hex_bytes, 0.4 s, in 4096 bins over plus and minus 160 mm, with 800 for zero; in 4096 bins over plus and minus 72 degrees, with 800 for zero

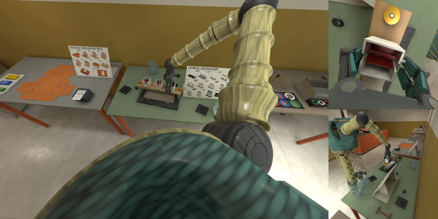R 47 716 695, 1 100 1, -24 1 -97, 85. Base. Head -34 57. Camera 1638, 0 84 54, 100 0 0

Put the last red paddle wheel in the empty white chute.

8007F97FB800800800190800800800800800
